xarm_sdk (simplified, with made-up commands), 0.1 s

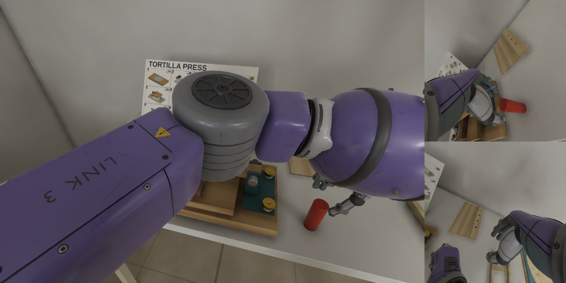R 520 -245 321, 0 0 -100, 97 -26 0, 37, tips 15 21 124, 24 72 125, 6 73 125, -10 40 66. L 490 -148 111, -7 34 -94, -98 -20 0, 50, tips 15 -14 125, 24 -79 125, 7 -79 126, -10 -40 66. Base. Camera 178 22 445, 78 20 -59, 25 -97 0
right.set_servo_cartesian([519.6, -244.8, 320.6, -180.0, 0.2, 74.9])
right.set_gripper_position(325)
right.move_thumb(14.6, 20.8, 124.1)
right.move_index(23.8, 72.3, 125.2)
right.move_middle(5.9, 72.7, 125.2)
right.move_ring(-10.2, 40.1, 66.2)
left.set_servo_cartesian([490.4, -148.1, 111.0, 179.9, 20.1, -78.3])
left.set_gripper_position(443)
left.move_thumb(15.1, -14.1, 124.6)
left.move_index(23.9, -79.3, 125.5)
left.move_middle(6.7, -78.9, 125.5)
left.move_ring(-10.0, -40.3, 65.9)
base.move(0.0, 0.0, 0.0)

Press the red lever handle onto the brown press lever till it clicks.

right.set_servo_cartesian([519.7, -244.8, 320.5, -180.0, 0.2, 74.9])
right.set_gripper_position(323)
right.move_thumb(14.2, 21.4, 123.9)
right.move_index(24.5, 71.5, 125.4)
right.move_middle(5.8, 73.1, 125.3)
right.move_ring(-10.2, 39.8, 66.2)
left.set_servo_cartesian([489.5, -147.3, 92.9, 179.9, 20.1, -77.9])
left.set_gripper_position(445)
left.move_thumb(15.2, -13.9, 124.6)
left.move_index(24.2, -79.5, 125.4)
left.move_ring(-10.0, -40.5, 65.2)
base.move(0.1, 0.1, 0.0)
